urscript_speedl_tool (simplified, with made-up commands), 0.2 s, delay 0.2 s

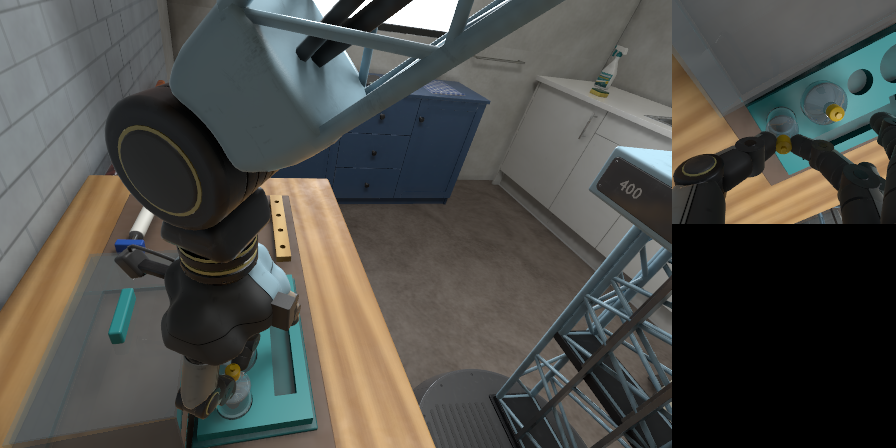R -63 377 220, 1 100 5, 30 -5 95, 10, tips 0 -19 175, 30 95 175, 0 15 177, -30 94 177. Camera 486, 8 59 81, 99 -14 0

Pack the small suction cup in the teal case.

speedl(in_tool([0.000, 0.000, 0.000, 0.00, 0.00, 0.00]), a=5)
rq_move(255)
set_thumb([0.000, 0.000, 0.000])
set_index([0.000, 0.000, 0.000])
set_middle([0.000, 0.000, 0.000])
set_ring([0.000, 0.000, 0.000])
